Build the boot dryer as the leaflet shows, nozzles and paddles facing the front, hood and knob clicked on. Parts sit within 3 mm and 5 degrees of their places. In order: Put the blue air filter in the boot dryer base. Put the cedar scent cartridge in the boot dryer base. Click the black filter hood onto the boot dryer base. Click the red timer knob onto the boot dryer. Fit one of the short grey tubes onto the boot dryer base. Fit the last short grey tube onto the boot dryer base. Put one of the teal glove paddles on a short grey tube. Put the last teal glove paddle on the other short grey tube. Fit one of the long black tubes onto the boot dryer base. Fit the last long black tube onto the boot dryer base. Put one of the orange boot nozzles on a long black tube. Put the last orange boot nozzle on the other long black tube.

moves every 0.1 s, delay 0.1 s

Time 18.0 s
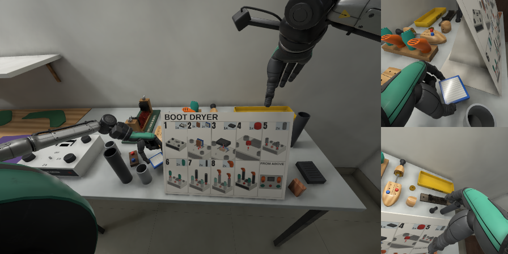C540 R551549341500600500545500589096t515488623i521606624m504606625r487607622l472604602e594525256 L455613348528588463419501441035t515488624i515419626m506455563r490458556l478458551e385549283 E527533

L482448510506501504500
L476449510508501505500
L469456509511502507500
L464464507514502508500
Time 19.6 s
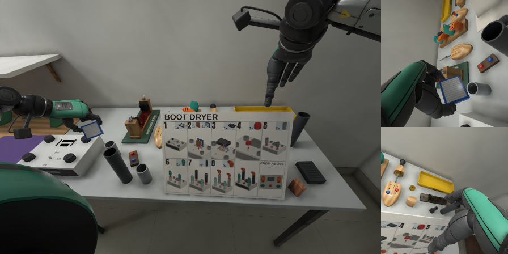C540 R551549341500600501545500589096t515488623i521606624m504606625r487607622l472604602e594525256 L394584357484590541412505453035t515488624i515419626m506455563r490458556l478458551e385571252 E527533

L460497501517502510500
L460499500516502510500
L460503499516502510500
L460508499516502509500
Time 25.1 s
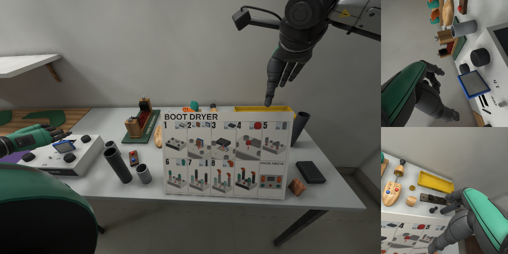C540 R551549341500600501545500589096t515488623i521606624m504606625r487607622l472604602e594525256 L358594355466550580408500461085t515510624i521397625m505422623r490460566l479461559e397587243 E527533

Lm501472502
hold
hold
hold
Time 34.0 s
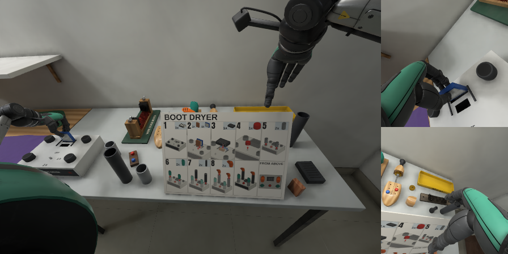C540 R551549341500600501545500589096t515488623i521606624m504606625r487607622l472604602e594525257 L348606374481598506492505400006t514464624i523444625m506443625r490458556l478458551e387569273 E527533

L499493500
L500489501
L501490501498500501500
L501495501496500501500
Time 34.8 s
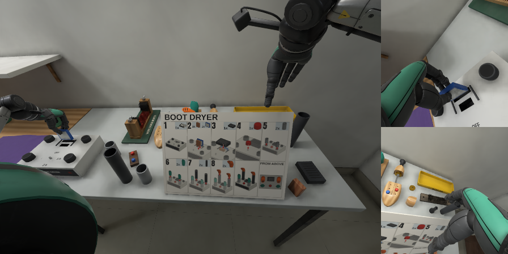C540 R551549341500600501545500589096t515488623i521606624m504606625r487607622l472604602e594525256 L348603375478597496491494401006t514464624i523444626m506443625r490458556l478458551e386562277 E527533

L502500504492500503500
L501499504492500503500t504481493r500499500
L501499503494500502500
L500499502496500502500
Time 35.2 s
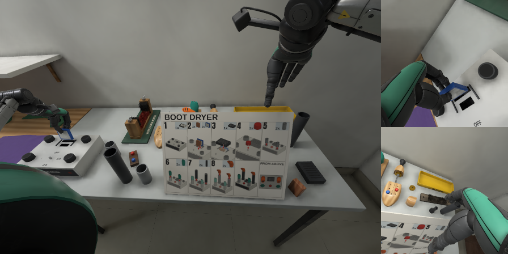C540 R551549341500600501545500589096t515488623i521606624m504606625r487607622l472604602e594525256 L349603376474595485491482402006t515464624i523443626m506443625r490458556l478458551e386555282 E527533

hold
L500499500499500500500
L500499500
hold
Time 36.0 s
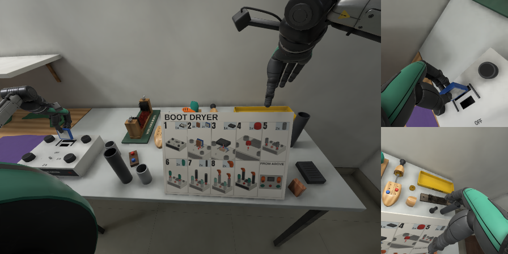C540 R551549341500600501545500589096t515488623i521606624m504606625r487607622l472604602e594525256 L349604376472595483493480402006t515464624i523443626m506443625r490457556l478458551e386555283 E527533

L500504500
L500504499
L500503500
L501502500
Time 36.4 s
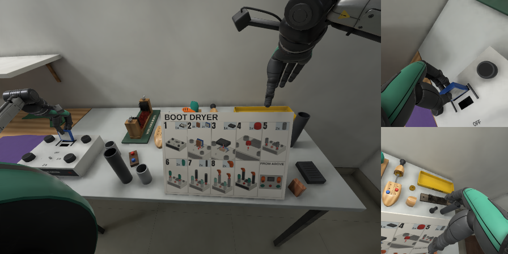C540 R551549341500600501545500589096t515488623i521606624m504606625r487607622l472604602e594525256 L349605376472595483493480402006t515464624i523443626m506443625r490457556l478458551e387556283 E527533

L502501501501500500500
L502501498507499498500
L499501494513499495500
L496501490516499494500
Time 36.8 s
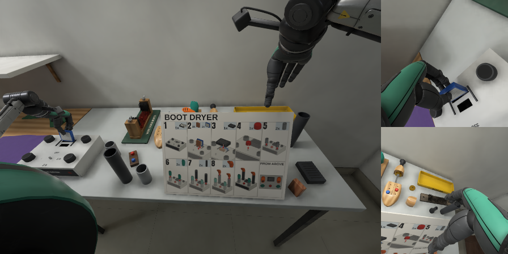C540 R551549341500600500545500589096t515488623i521606624m504606625r487607622l472604602e594525256 L349606376475597491493489401006t515464624i523443626m506443625r490457556l478458551e386561278 E527533

L496502490516500494500
L497504493510500496500
L498506497
hold
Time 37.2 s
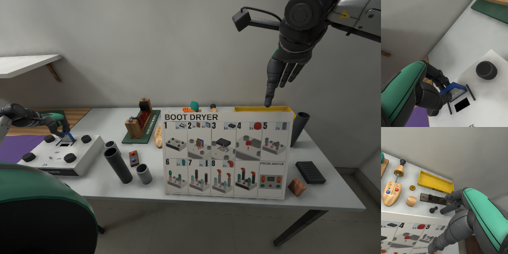C540 R551549341500600501545500589096t515488623i521606624m504606625r487607622l472604602e594525256 L348607374481598506493505400006t515464624i523443626m506443625r490457556l478458551e387569272 E527533

hold
L499504499
hold
L500505500t504476490i498514494m500512494
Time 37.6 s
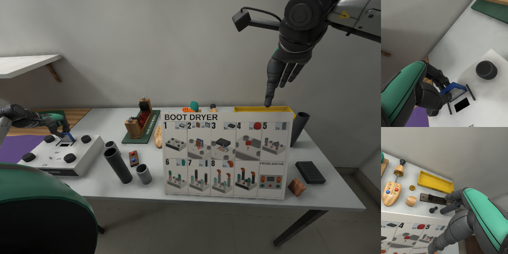C540 R551549341500600501545500589096t515488623i521606624m504606625r487607622l472604602e594525256 L348607373481598506493505400006t515464624i523443626m506443625r490457556l478458551e387569272 E527533

L500509500t506462480i496521489m499519489l501501501
L499515499t508455472i495525486m498523486
L499523499
L499530499t508455472i495525487
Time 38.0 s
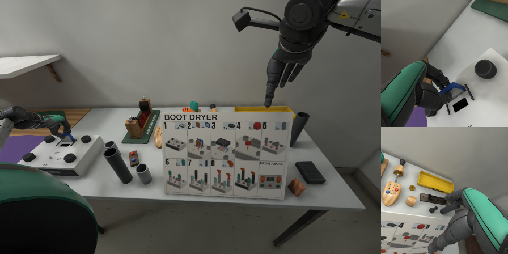C540 R551549341500600501545500589096t515488623i521606624m504606625r487607622l472604602e594525257 L347612374480598506493505400005t515463624i523444625m507443625r490457556l479459552e388570272 E527533

L499530499l500499499e503506499
L499526499e502504498
L500520499499500500500t508454471i496524488
hold
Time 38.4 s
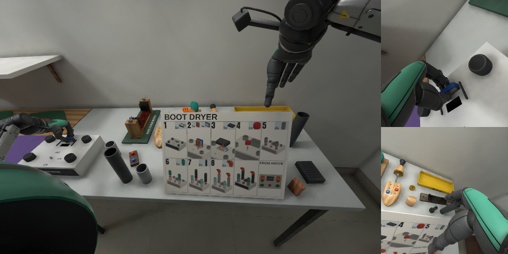C540 R551549341499600501545499589096t515488623i521606624m504606625r487607622l472604602e593525257 L347615375480598508493507400004t514464624i523444625m507444625r490457556l478458551e388571273 E527533

L499520499
hold
L499518499t506464481i498518491m498517490
L499511499t502486496i499506498m499506498
L499503499t500501500i500499500m499500500
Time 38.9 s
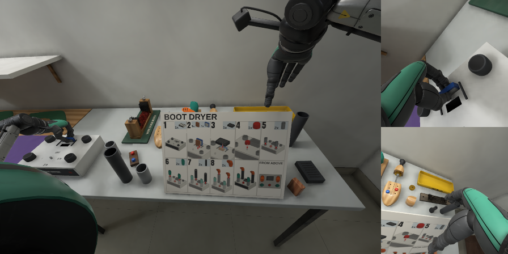C540 R551549341500600501545499589096t515488623i521606624m504606625r487607622l472604602e594525257 L347615374480598507493506400005t514464624i523444625m507444625r490457556l478458551e388571272 E527533

L500502499i499499500m499499500
L500501500t500501500i500498500m500498500
Lt500501500i500497500m501498500
Lt500505500i500494500m500494500r500501501l500501501
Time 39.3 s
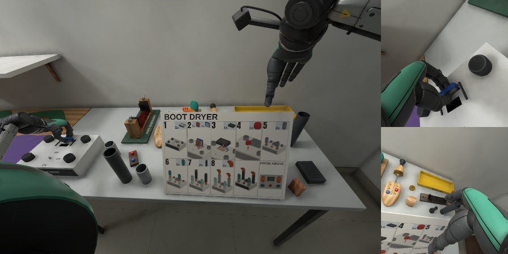C540 R551549341500600501545500589096t515488623i521606624m504606625r487607622l472604602e594525256 L347614373481598506493505400010t514467624i522442625m507441625r490457556l478458551e388571271 E527533

L500496500t501507500i501491500m500493500r500501504
L500491500t501508500i501491500m500495500l501502505
L499483499500500499500t501504500i501496500m500498500r500501507l500501503
L499480497499500497500t501500500i501500500r500501505l501502506
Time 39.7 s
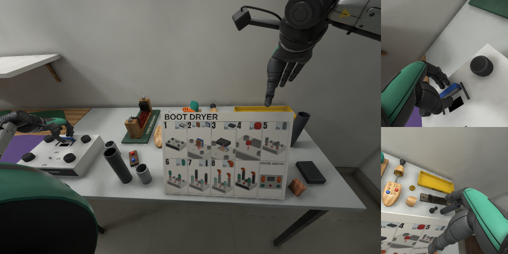C540 R551549341500600501545500589096t515488623i521606624m504606625r487607622l472604602e594525256 L347610373482598506493505400025t515474624i523433625m507435625r490459562l478460555e388570271 E527533

L499485495498500494500t500498500r500501505
L498495494497500491500t500498500r500500502l501501504
L497500493497500490500r500500502
L498501493497500491500
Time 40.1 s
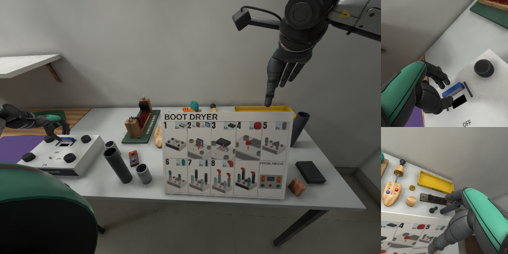C540 R551549341500600501545500589096t515488623i521606624m504606625r487607622l472604602e594525256 L347608371492600502494502400023t515472624i524434625m507435625r490459566l479461559e387567273 E527533

L499501494498500493500
L499500496498500495500
L499503498
L499507499
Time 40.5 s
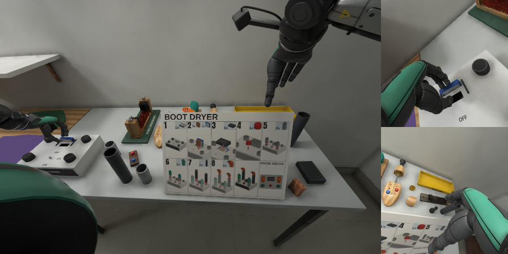C540 R551549341500600501545500589096t515488623i521606624m504606625r487607622l472604602e594525256 L347608369500600500493500400022t515472624i524434625m507435625r490459566l479461559e387566275 E527533

L500513500
L500516500
L500517499m500498501
L500517498i500500501
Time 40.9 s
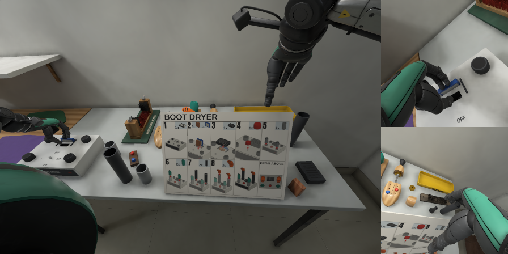C540 R551549341500600501545500589096t515488623i521606624m504606625r487607622l472604602e594525257 L347611370499600501493501400020t515472624i523436624m506437624r490459566l479461559e387567276 E527533

L499516498m500496502
Li501498502m500495502
Lm500495502
Li501495502m500495502
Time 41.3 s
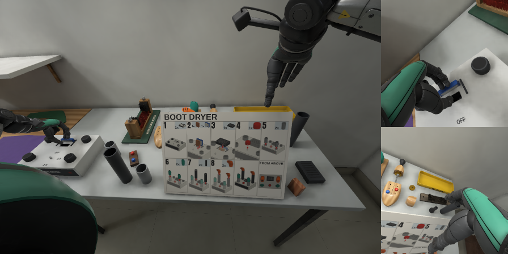C540 R551549341500600501545500589096t515488623i521606624m504606625r487607622l472604602e594525257 L346612370499600502494502400020t515472624i523438624m506436624r490459566l479461559e387567276 E527533

R499500501 L500514496i501494502m500495502
R503500497500501500500 L500508497i501493502
R510500492500503500500 L500500497i502493502m500495502
R521499482500505500500 L500496498i502493502
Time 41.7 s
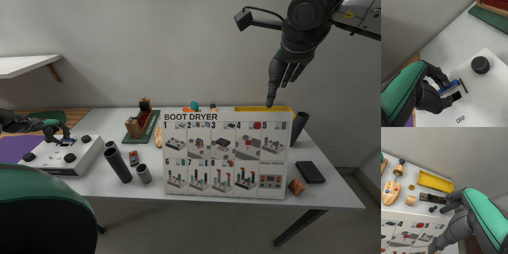C540 R555549338500600501547499588096t515488623i521606624m504606625r487607622l472604602e596525254 L347611369500600500494500400024t515472624i524433626m506432626r490459566l479461559e388567275 E527533

R531498473499507500500 L500492499t500503500i501492501m500495501
R538497465499508500500 L501485500
R541497462500509500500 L501479500i499501499m500500499
R542498461500509500500 L500482499i499504499m500503499
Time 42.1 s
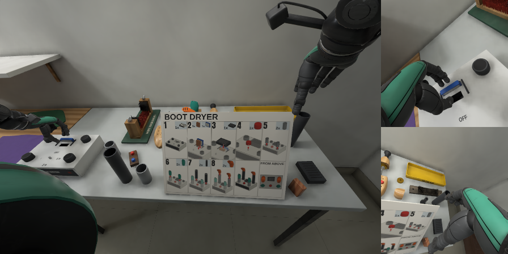C540 R568548326500600501556499583096t515488623i521606624m504606625r487607622l472604602e607526242 L347606369500600500494500400031t515474624i524428626m506429626r490459566l479461559e387565275 E527533

R542498462499509500500 L500488499
R542498462499509500500 L500495500
R542498462499509500500
R542498462499509500500 L500499500
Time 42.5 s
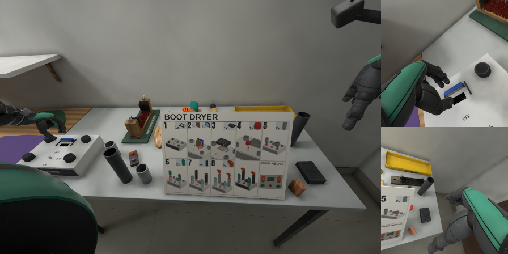C540 R585547310500600501566499575096t515488623i521606624m504606625r487607622l472604602e617528225 L347603369500600500493500400028t515475624i524432626m506431625r490459566l479461559e386564275 E527533

R542497462499509500500
R542497462499509500500
R542498462499509500500
R542498462499509500500
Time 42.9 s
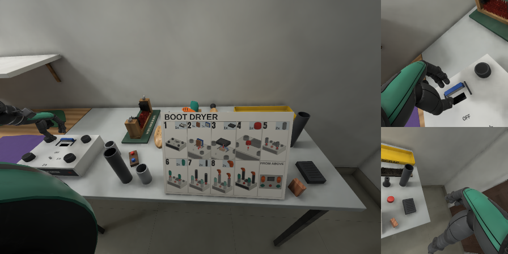C540 R603546294500600501575499566096t515488623i521606624m504606625r487607622l472604602e621530207 L347603369500600500493500400028t515475624i524432626m506431625r490459566l479461559e386564275 E527533

R542498462499510500500
R542497462499510500500
R541497463500509500500
R539498464500508500500
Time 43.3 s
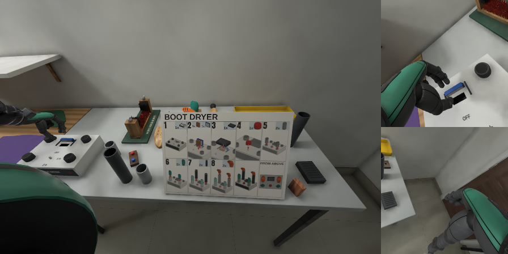C540 R620545278500600500584500555096t515488623i521606624m504606625r487607622l472604602e620532189 L347603369500600500493500400028t515475624i524432626m506431625r490459566l479461559e386564275 E527533

R536498467500508500500
R527499476499506500500
R517499485499504499500
R508500494
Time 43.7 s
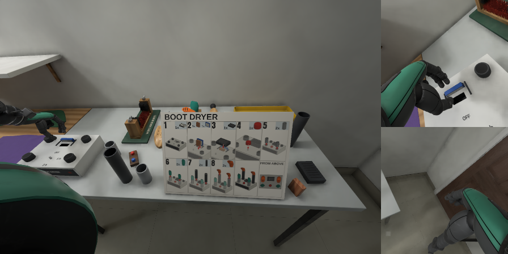C540 R632545268500600500588500547096t515488623i521606624m504606625r487607622l472604602e618533179 L347603369500600500493500400028t515475624i524432626m506431625r490459566l479461559e386564275 E527533

hold
R500500500
hold
B499501500
B495505500
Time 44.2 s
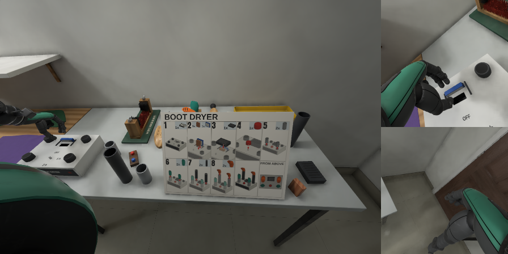C540 R632545267500600500588500547096t515488623i521606624m504606625r487607622l472604602e618533178 L347603369499600500494500400028t515475624i524432626m506431625r490459566l479461559e386564275 E527533

B487513500
B479520500
B475525499
B476524499
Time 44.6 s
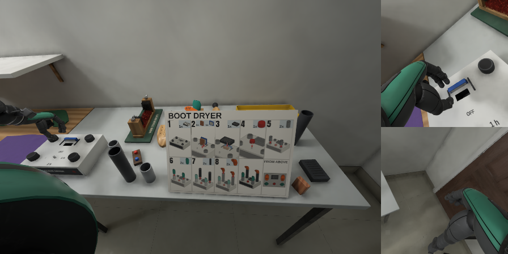C540 R632545267500600500588500547096t515488623i521606624m504606625r487607622l472604602e615533177 L347602369499600500493499400028t515475624i524432626m506431625r490459566l479461559e384564274 E527533

B482519500
R504502501500500501500 B491509500
hold
hold
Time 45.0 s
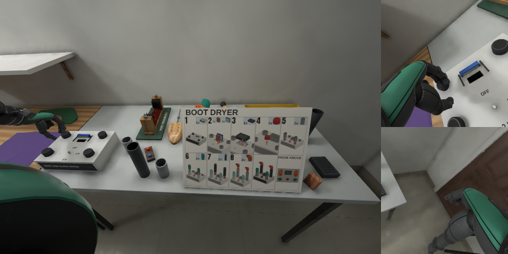C540 R632544267500600500588500547096t515488623i521606624m504606625r487607622l472604602e619533178 L347603369500600500494500400028t515475624i524432626m506431625r490459566l479461559e387565275 E527533

R503502501
hold
hold
hold
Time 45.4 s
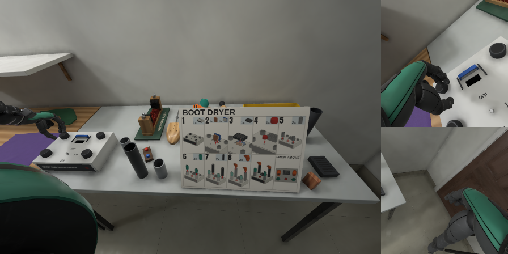C540 R632545267500600500588500547096t515488623i521606624m504606625r487607622l472604602e618533178 L347603369500600500493500400028t515475624i524432626m506431625r490459566l479461559e387564275 E527533

hold
hold
hold
hold
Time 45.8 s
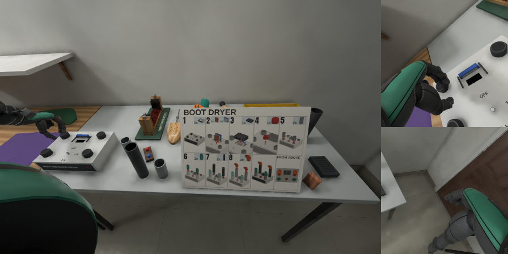C540 R632545267500600500588500547096t515488623i521606624m504606625r487607622l472604602e618533178 L347603369499600500493500400028t515475624i524432626m506431625r490459566l479461559e386564275 E527533

hold
Le504506504
Le508510507
Le510512509
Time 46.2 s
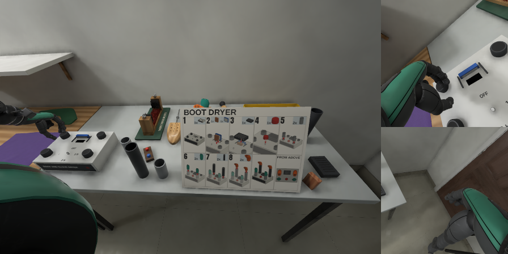C540 R632545267500600500588500547096t515488623i521606624m504606625r487607622l472604602e618533178 L347603369500600500494500400028t515475624i524432626m506431625r490459566l479461559e388567276 E527533

Le509510509
L500497499e507507508
L501490499e503502504
L506480499500501500500
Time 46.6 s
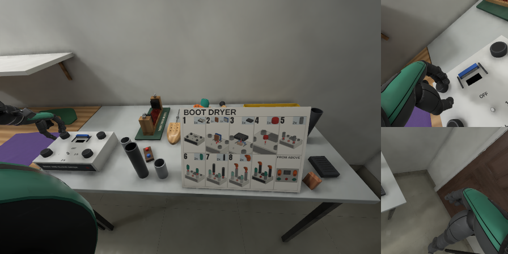C540 R632545267500600500588500547096t515488623i521606624m504606625r487607622l472604602e618533178 L347601369500600500493500400028t515475624i524432626m506431625r490459566l479461559e391570279 E527533

L515469497500502500500
L527463495500504500500
L537464492500505500500
L545469490499506500500e500508490
